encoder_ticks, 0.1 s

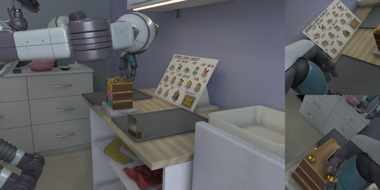R joints 131 37 -88 101 126 -70 -60, 653 12 190, 3 5 -100, -49 87 3, 21, tips 22 37 153, 34 79 155, 9 78 154. L joints 148 102 -86 137 90 -74 24, 500 411 271, 5 -1 -100, -97 23 -5, 28, tips 22 -34 153, 34 -83 155, 9 -82 154. Torso joints 292. Base. Camera 529 -1208 388, 15 96 -23, 99 -15 0
3533,2470,1046,3200,3482,1252,1363,21,22,37,153,34,79,155,9,78,154,3733,3204,1072,3606,3076,1203,2322,28,22,-34,153,34,-83,155,9,-82,154,292,0,0,2048

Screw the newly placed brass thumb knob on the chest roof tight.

3511,2382,1071,3093,3542,1035,1092,21,21,38,153,34,79,155,9,78,154,3733,3205,1072,3606,3077,1203,2321,28,22,-34,153,34,-83,155,9,-82,154,292,0,0,2048
